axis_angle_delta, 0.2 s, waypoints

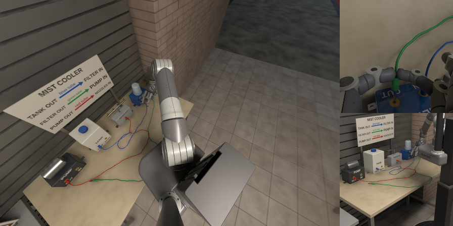R 632 -244 49, -13 32 -94, -23 91 34, 0, tips 0 -14 158, 30 94 176, 0 10 160, -30 94 177. Base. Camera -9 109 917, 39 -37 -85, -68 -73 0

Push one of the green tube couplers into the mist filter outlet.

position: 1.1 0.2 0.0; rotation: 0.52 -0.48 0.71 0.7; gripper: 0.0; thumb: 0.0 0.5 -0.2; index: 0.0 0.0 0.0; middle: 0.0 -0.7 -0.4; ring: 0.0 0.0 0.0
